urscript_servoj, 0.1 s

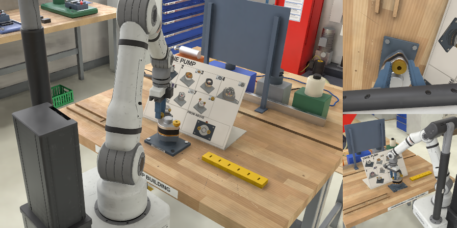R joints -33 17 116 0 47 -81, 436 247 972, 0 0 -100, 91 41 0, 32. Torso joints 481. Base. Camera -474 -720 1675, 63 62 -47, 72 -70 3
servoj([-0.5781, 0.3006, 2.0270, 0.0075, 0.8158, -1.4178])
rq_move(181)
set_torso([0.481])
set_base([0.000, 0.000, 0.0000])

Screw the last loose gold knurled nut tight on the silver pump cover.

servoj([-0.5807, 0.2977, 2.0323, -0.0026, 0.8092, -1.9054])
rq_move(213)
